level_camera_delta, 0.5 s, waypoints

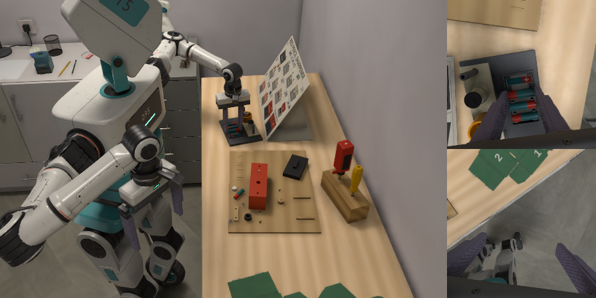R -179 792 664, 0 100 0, -65 0 -76, 128. L 14 1059 1408, 0 100 0, -97 0 -25, 48. Base. Camera 1094, -2 64 77, 100 3 0

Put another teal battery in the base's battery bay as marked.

R500500500 L500504499500500500515 B500500500
